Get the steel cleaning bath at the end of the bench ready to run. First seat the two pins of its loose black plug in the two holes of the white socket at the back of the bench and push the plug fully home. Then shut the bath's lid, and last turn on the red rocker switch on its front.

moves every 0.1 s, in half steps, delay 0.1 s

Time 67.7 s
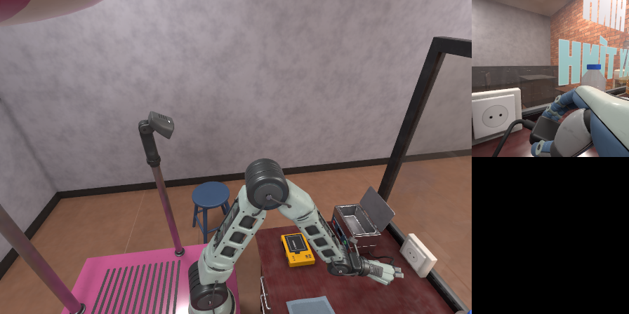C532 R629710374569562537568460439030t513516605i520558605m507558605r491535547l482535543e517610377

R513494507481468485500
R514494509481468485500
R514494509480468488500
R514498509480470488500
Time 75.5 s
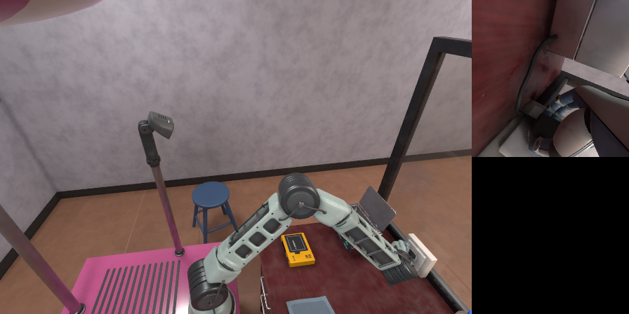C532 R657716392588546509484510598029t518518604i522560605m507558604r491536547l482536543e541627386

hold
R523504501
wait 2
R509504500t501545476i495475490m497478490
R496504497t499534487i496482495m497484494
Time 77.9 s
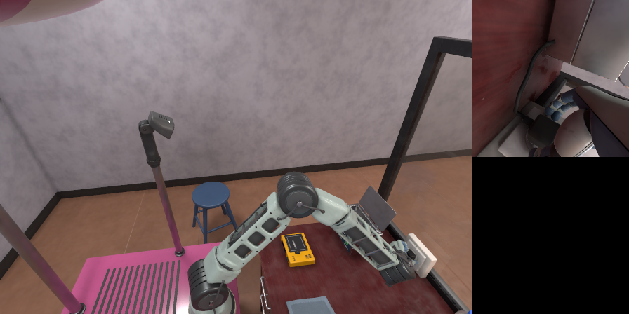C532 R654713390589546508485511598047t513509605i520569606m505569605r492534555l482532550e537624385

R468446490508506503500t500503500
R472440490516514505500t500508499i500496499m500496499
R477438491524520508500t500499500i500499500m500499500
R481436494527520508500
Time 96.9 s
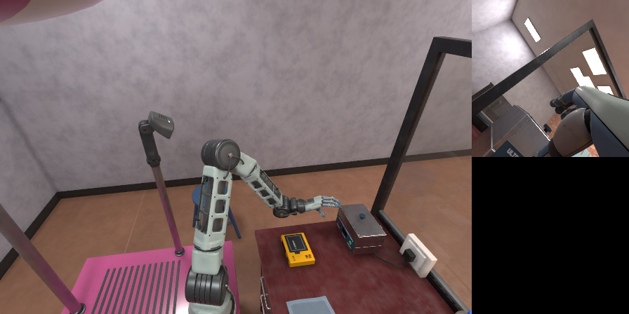C532 R596700441585550481551414504081t513491604i518589604m503588605r490583604l477585587e480617431

R508504498499502498500l500502499
R522514495495508496500
R535522493494512492500
R541528492493514490500
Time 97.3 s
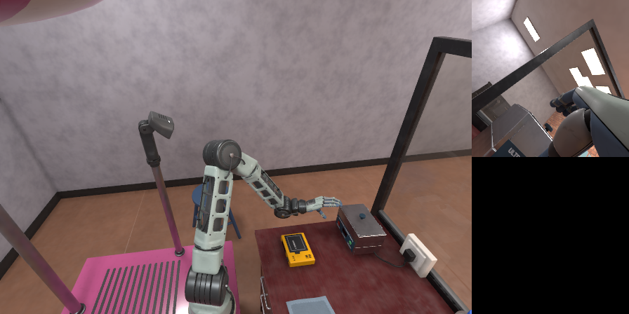C532 R599702440585548476550413504081t513489603i518589604m503590605r489590602l476588586e483622438

R538524491495512494500
R529516491496506497500
R522510491499502498500
R518508491
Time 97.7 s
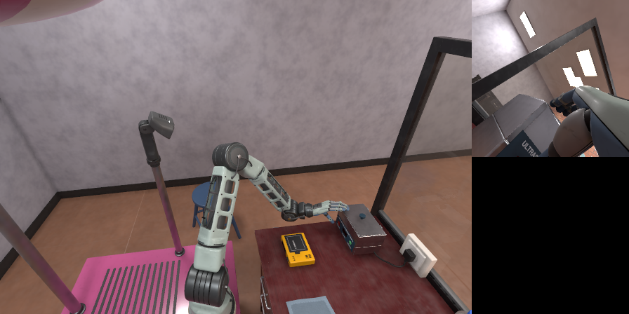C532 R607707438585543469546412504081t513489603i518589604m503590605r489590602l476588586e489629445

R514506493
hold
hold
hold
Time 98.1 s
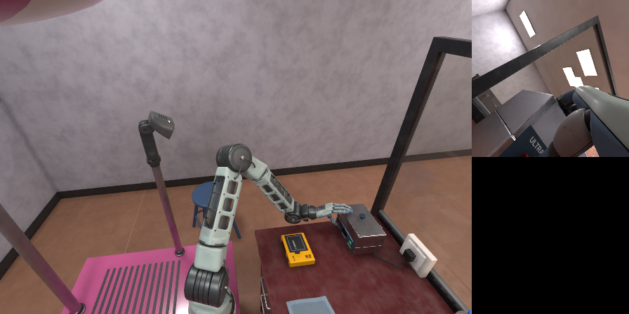C532 R610709437585543469546411503081t513489603i518589604m503590605r489590602l476588586e491631446

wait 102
Rt500509501i500493501m500493500r500494500l500496502
Rm500488500r500488500l500491505
Rt500508501i500497501m500494501
Rt500502500i500497501m500499500r500495500
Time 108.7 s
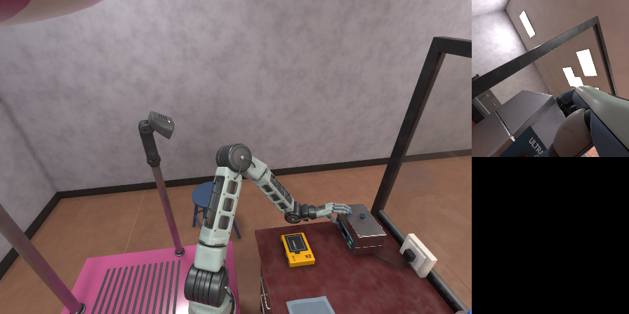C532 R610708437585543469546411503076t512496604i518586605m503583605r489580602l476581590e491631446

Rt500509502i500493502m500498501r500498500
Rr500499500
Rt501509501i500492501m500496500
Rt501508501
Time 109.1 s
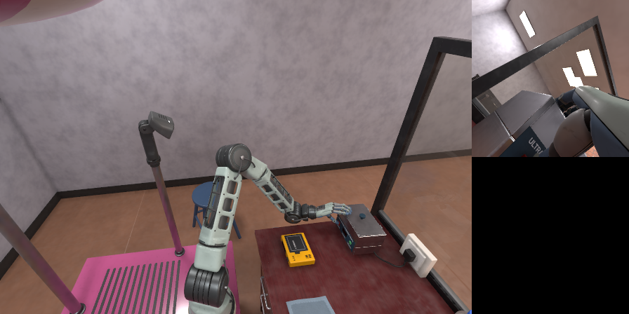C532 R610708437585543469546411503074t512498605i518585605m503584606r489580602l476579590e491630445

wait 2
R500500500
R500502500
hold
R501504497t502507501
hold
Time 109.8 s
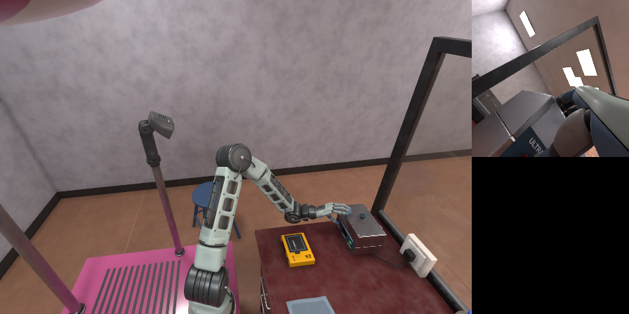C532 R610709437585543469546411503074t512498605i518586604m503584605r489580602l476579590e491631446

R502504499
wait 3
R502504499499500498500
R504506498500500496500
R506506499
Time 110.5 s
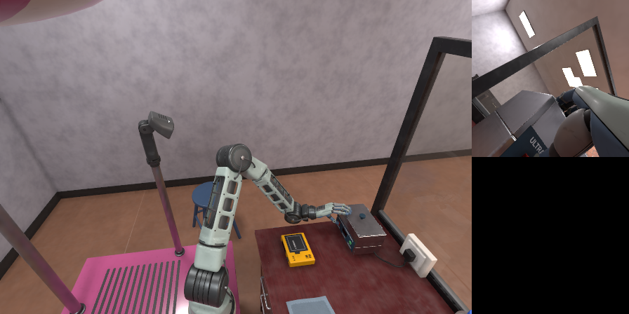C532 R610709437585542469545411503075t511498605i518586604m503584605r489581602l476579590e491632447

R506506499500500496500
R508508498501500493500t505507501
R511508499
R510508497500498496500t503509502i500493502m501497501
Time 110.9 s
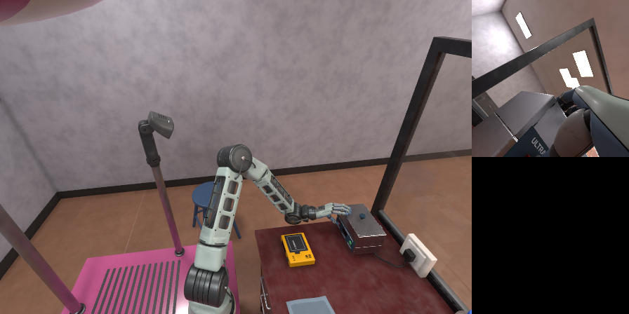C532 R610709438586540469542410503076t509496604i517586604m502584605r489581602l476579590e492633448

R508506498
hold
hold
hold
R505506497499500503500
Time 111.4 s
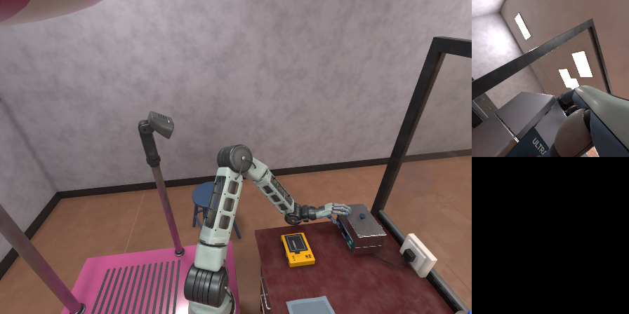C532 R610709438587539469542409503077t508496604i517586605m502585605r489581602l476579590e492633448

R502506499498500510500
R497506499499500512500
R496506500499498512500t503507501i501491502m501495500
R498504501498498510500
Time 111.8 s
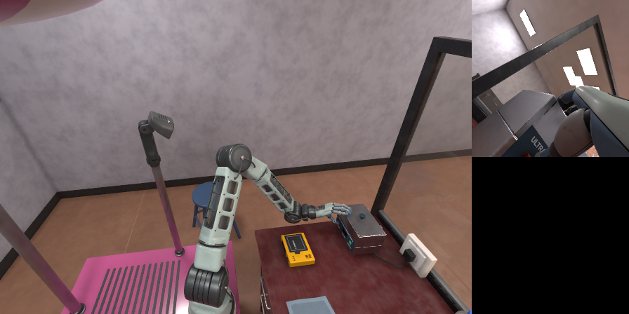C532 R609709438584545469548412503075t511500605i517588604m502587605r489582602l476579590e491630445

Rt500504500m501493500r501497501
hold
Rt499503500m501494501
Ri502489502r501498500
Rt499503500
Rt502504500i501491502r500499500
R501508502500500500500m501495500
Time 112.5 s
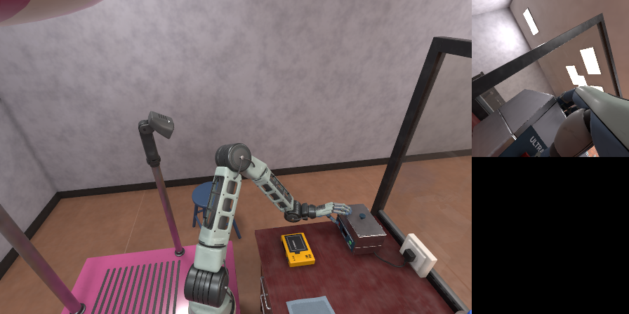C532 R609709438583546469549413503073t510502605i517588604m502586605r489582602l476579590e490629444

R504510503500500496500
R505510504500500496500
R507510505500498496500t503504501
R507510505500498496500t504504501m501494501
